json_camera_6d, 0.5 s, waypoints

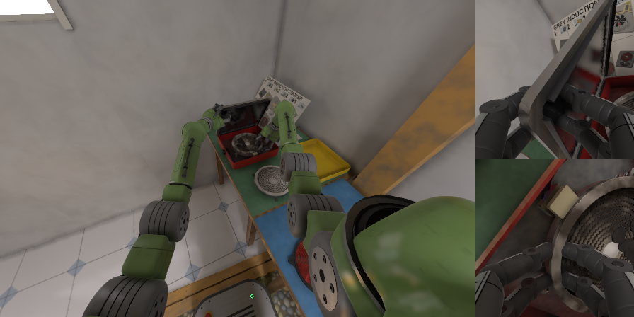R 133 -68 898, -31 56 77, -86 -51 2, 4, tips 19 -8 145, 18 12 146, -18 12 146, -18 -9 146. L -67 -223 774, 39 -51 77, 70 71 12, 3, tips 18 12 146, 18 -7 144, -18 -9 144, -18 11 145. Base. Head -20 46. Camera 650, 0 -69 -72
{"right": {"position": [0.133, -0.068, 0.898], "rotation": [-0.399, 0.659, -0.638, -0.863, -0.506, 0.018], "gripper": 0.004, "thumb": [0.019, -0.008, 0.145], "index": [0.018, 0.012, 0.146], "middle": [-0.018, 0.012, 0.146], "ring": [-0.018, -0.009, 0.146]}, "left": {"position": [-0.067, -0.223, 0.774], "rotation": [0.607, -0.485, -0.630, 0.696, 0.707, 0.125], "gripper": 0.003, "thumb": [0.018, 0.012, 0.146], "index": [0.018, -0.007, 0.144], "middle": [-0.018, -0.009, 0.144], "ring": [-0.018, 0.011, 0.145]}, "base": [0.000, 0.000, 0.000], "head": [-0.341, 0.798]}

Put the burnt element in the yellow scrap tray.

{"right": {"position": [0.133, -0.089, 0.877], "rotation": [-0.402, 0.659, -0.636, -0.858, -0.513, 0.011], "gripper": 0.000, "thumb": [0.019, 0.013, 0.133], "index": [0.018, -0.022, 0.125], "middle": [-0.018, -0.022, 0.125], "ring": [-0.018, 0.024, 0.125]}, "left": {"position": [-0.067, -0.224, 0.774], "rotation": [0.605, -0.485, -0.632, 0.701, 0.701, 0.133], "gripper": 0.000, "thumb": [0.019, 0.001, 0.141], "index": [0.018, 0.011, 0.134], "middle": [-0.018, 0.015, 0.129], "ring": [-0.018, -0.010, 0.134]}, "base": [0.000, 0.000, 0.000], "head": [-0.339, 0.798]}
